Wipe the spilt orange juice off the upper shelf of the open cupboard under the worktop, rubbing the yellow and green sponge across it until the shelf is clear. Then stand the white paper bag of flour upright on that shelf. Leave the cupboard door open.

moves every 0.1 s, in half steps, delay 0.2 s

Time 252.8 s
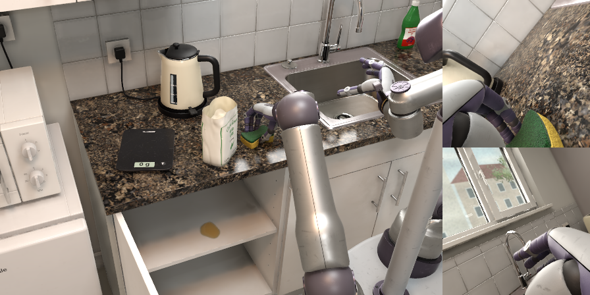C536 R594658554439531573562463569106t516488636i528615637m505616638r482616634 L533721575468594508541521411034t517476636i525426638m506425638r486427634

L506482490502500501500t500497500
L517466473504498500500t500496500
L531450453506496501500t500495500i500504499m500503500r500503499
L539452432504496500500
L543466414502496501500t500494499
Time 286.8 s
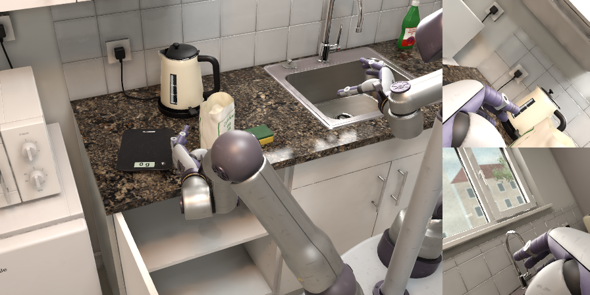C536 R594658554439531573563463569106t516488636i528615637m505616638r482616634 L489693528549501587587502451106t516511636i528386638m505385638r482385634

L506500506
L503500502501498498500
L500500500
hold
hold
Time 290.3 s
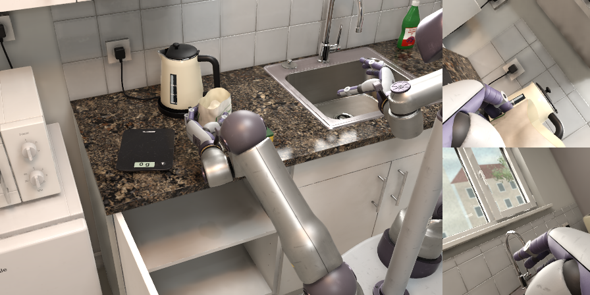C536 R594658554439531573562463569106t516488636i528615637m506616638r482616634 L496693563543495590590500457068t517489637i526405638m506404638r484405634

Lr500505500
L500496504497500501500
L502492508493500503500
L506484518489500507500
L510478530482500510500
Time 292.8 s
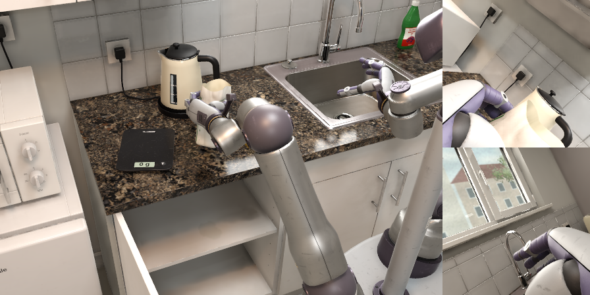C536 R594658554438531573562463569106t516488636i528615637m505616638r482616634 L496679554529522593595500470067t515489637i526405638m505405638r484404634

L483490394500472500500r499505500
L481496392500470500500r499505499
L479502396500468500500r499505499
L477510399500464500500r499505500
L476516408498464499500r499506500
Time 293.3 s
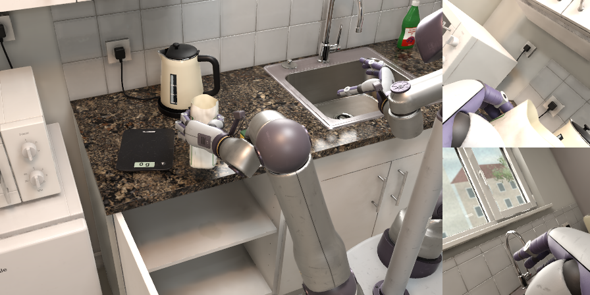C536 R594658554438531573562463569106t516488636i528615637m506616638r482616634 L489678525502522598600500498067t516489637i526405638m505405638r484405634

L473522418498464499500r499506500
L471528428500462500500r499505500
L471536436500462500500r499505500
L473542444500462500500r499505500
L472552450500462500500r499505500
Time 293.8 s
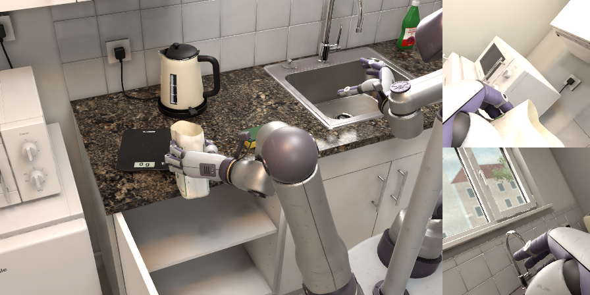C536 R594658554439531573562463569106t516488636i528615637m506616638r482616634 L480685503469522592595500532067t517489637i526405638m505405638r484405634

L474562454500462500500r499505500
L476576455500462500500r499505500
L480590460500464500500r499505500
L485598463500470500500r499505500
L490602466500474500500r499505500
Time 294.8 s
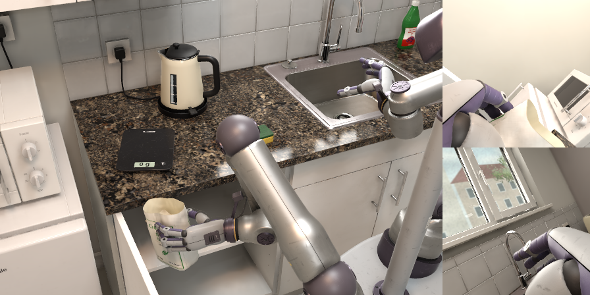C536 R594658554439531573562463569106t516488636i528615637m505616638r482616634 L470733482428522565567500574067t517489637i526405638m505405638r484405634

L498584550498520499500r499505500
L495570570498526499500r499505500
L491556584500528500500r499505500
L489544594500530500500r499505500
L490536597500530500500r499505500
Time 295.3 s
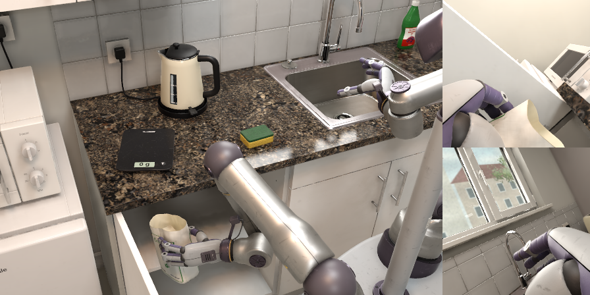C536 R594658554439531573562463569106t516488636i528615637m505616638r482616634 L469756497440523577579500561067t516489637i526405638m506405638r484405634

L489532599500532500500r499505499
L488530600500532500500r499505499
L488528600500532500500r499505500
L488528600500534500500r499505500
L490528601500536500500r499505500
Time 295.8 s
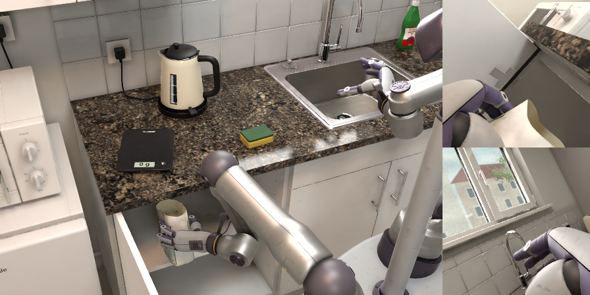C536 R594658554439531573562463569106t516488636i528615637m506616638r482616634 L467767525465522591593500536067t517489637i526405638m505405638r484405634

L491526602499536502500r499505500
L491526602499538502500i499519498r499505500
L493526599499538502500r499505500
L495522588499536502500r499505500
L497520578499532502500r499505500
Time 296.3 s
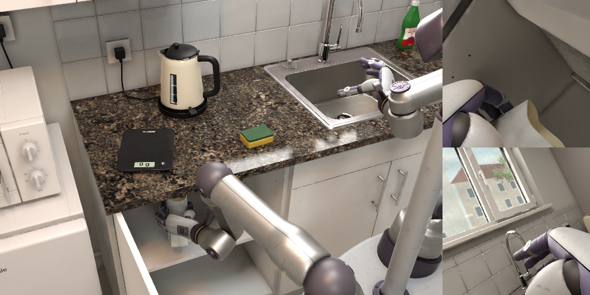C536 R594658554439531573562463569106t516488636i528615637m505616638r482616634 L466777553497522597600500503067t517489637i526405638m506405638r484405634

L498514557500524500500r499505500
L499508539500516500500r499505500
L499500525501510503500r499505500
L498494515501506503500r499505500
L499492506i499520499r499505500
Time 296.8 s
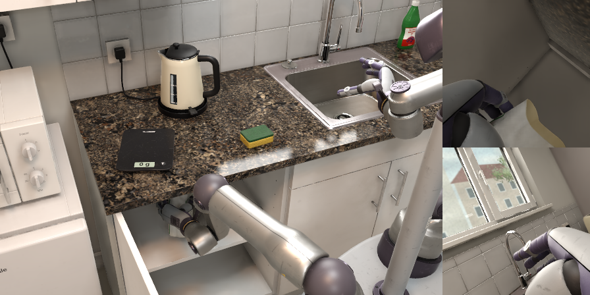C536 R594658554439531573562463569106t516488636i528615637m506616638r482616634 L467783567517522596598500483067t517489637i526405638m505405638r484405634

Li499520499r499505500
L500492500500500500500i499520498r499505500
Li499520498r499505500
L500496500i499520498r499505500
L500500500i499519498r499505500
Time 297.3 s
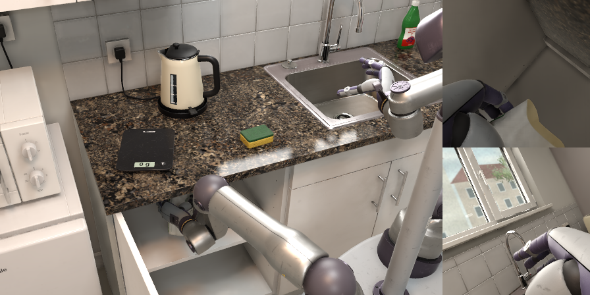C536 R594658554439531573562463569106t516488636i528615637m506616638r482616634 L467783568518523596598500482067t517489637i526405638m506405638r484405634

L500502500i499519498r499505500
L498504499i499519498m499511499r498505500
L498504499i499520498r498505500
L498504499i499520499r498505499
L500504500i499519498r498505499
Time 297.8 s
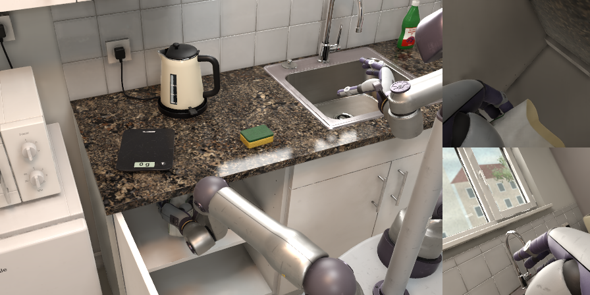C536 R594658554439531573562463569106t516488636i528615637m505616638r482616634 L467785568518523596598500482067t517489637i526405638m506405638r484405634

L501504498i499519498r498505500
L501504498i499520498r498505500
L501506498i499520498r499505500
L500496500t506465493i499519498r498505500
L500494500i499519498r498505500
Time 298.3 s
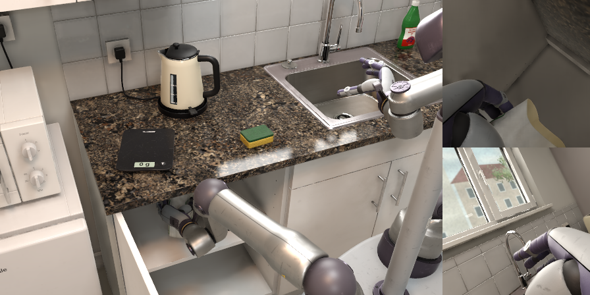C536 R594658554439531573562463569106t516488636i528615637m506616638r482616634 L467786568518522596598501482067t518489637i526405638m505405638r484405634

Lt504465493i499519498r498505500
Li499519498r498505500
L500496500i499519499r498505500
Li499519499r498505500
L499498497503500499500i499519499r498505500
L497502489508500498500i499520498r498505500
L497506482513500498500i499520498r498505500
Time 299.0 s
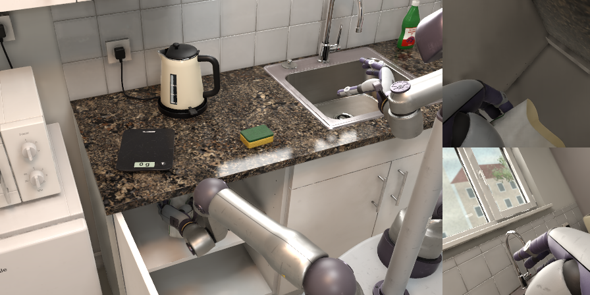C536 R594658554439531573562463569106t516488636i528615637m505616638r482616634 L467786568518522596598500481067t517489637i526405638m505405638r484405634

L496508479513500498500i499519498r498505500
L497510482514500497500i499519498r498505500
L495512481514500497500i499519498r498505500
L497512482513500498500t504465493i499519498r498505500
L497514482513500498500i499519499r498504500
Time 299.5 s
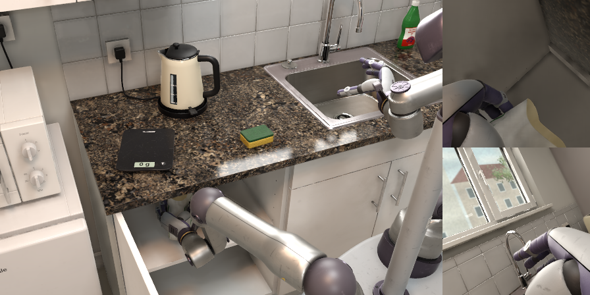C536 R594658554439531573562463569106t516488636i528615637m506616638r482616634 L466788562518509598598500481067t518489637i526405638m506405638r484405634

L498514485514500497500i499519499r498504500
L496516484512500496500t503465493i499519499r498504500
L497514486509500496500i499520498r498504499
L500510493505500499500t502465493i500520498r498504499
L501506498i500520498r498504500
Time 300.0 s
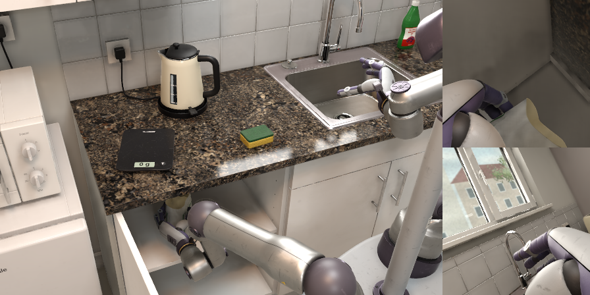C536 R594658554439531573562463569106t516488636i528615637m506616638r482616634 L465790558519497598598501481067t519489637i526405638m506405638r484406634

Lt501465493i500519498r498505500
Li500519498r499505500
L500498500500500500500i500519498r498504500
Li500519499r499504500
Lt501465493i500519499r499505500
Li500519499r499505500
L500498500i500519498r498505500
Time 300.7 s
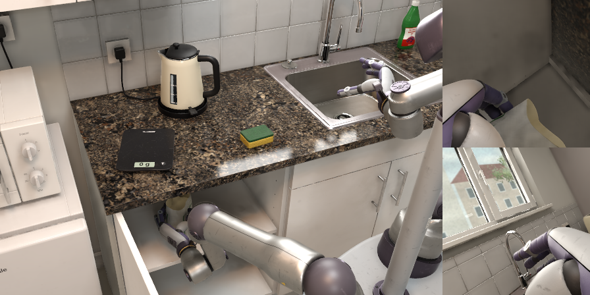C536 R594658554439531573562463569106t516488636i528615637m505616638r482616634 L465790558519496598598501481067t518489637i526405638m506405638r484406634

Li500519498r498504500
Li500519498r498505500
Li500518499r498505500
L499500502t502471496i500515500m500508499r499504500
Lt501489500i500506500m500503500r499501500
Lt500501500i500499500m500499500r500499500
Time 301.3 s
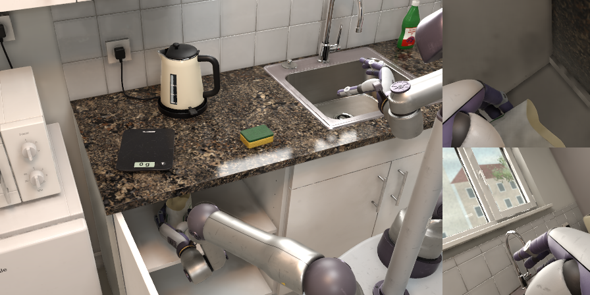C536 R594658554439531573562463569106t516488636i528615637m505616638r482616634 L465790557519496598598501481067t517489637i526405638m506405638r484405634

Lt500501500m500499500r500499500
Lt500501500i500498500m500498500r500498500
Lt500501500i500498500m500498500r500498500
Lt501504500i500496500m500495500r500495500
Lt501511500i501490500m500489500r499490500
Lt500513500i501488500m500487500r499488500
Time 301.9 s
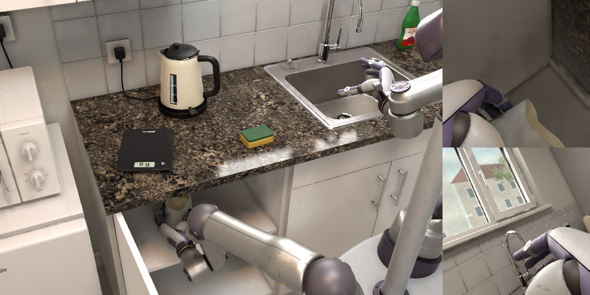C536 R594658554439531573562463569106t516488636i528615637m505616638r482616634 L465790558519496598598501481075t516493637i527402638m506402638r484402634

Lt500508500i501492500m500493500r499492500
L501502498i500498500r500497500
L499504490t500505500i500497500m500496500r500495500
L495508478498500499500m500497500r500496500
L490506459
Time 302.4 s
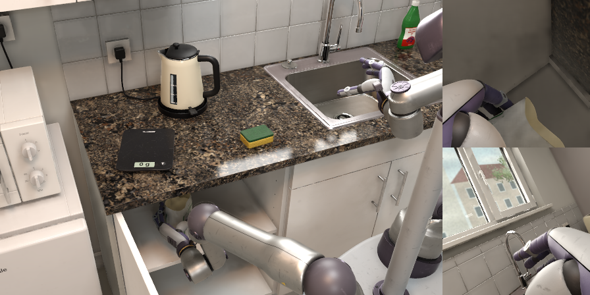C536 R594658554439531573562463569106t516488636i528615637m505616638r482616634 L466790557519496598598501481098t517505637i528391638m505391638r483391634

L489502442498500499500t500501500
L490498428498496499500
L496496422496494500500
L502492412493488500500
L506490405490484501500
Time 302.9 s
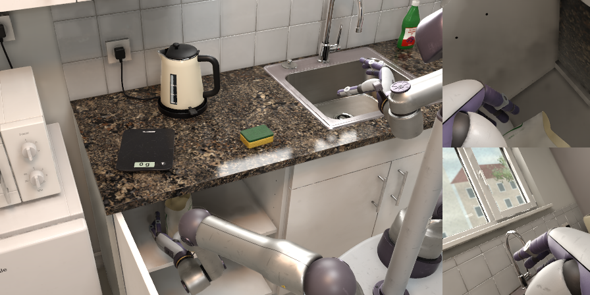C536 R594658554438531573562463569106t516488636i528615637m505616638r482616634 L463791543516498599599500484106t516510636i528387638m506388638r483387634

L509490412490484501500
L508492423490486501500
L506494445493490500500
L502496466497494501500
L502498485499498502500
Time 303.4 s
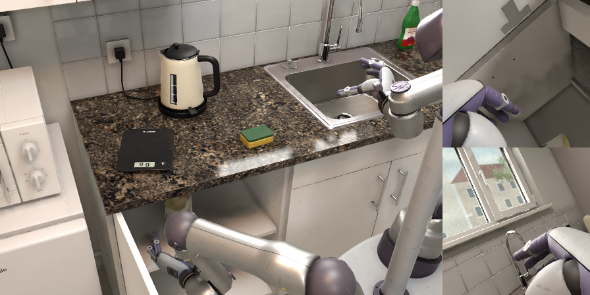C536 R594658554438531573562463569106t516488636i528615637m505616638r482616634 L464789520503508600600499497106t516510636i528387638m505388638r483387634

L500500496
hold
hold
hold
hold
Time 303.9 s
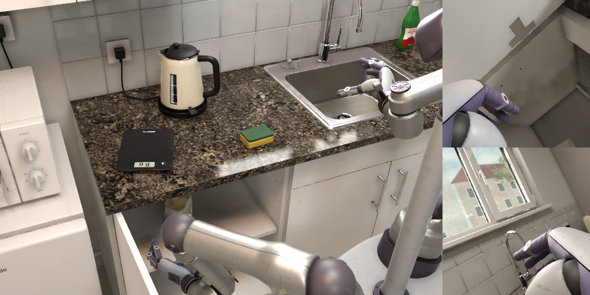C536 R594658554439531573562463569106t516488636i528615637m505616638r482616634 L464788517501509600600500499106t516510636i528387638m506388638r483387634

hold
hold
hold
hold
hold
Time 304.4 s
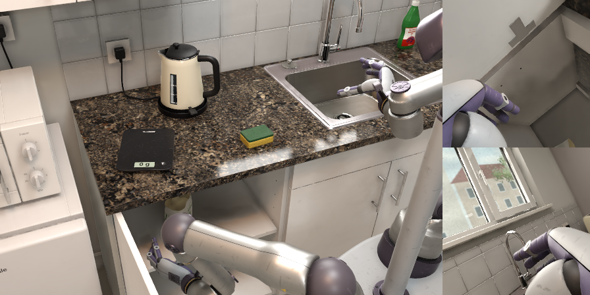C536 R594658554439531573562463569106t516488636i528615637m506616638r482616634 L464788517501509600600500499106t516510636i528387638m505388638r483387634

done
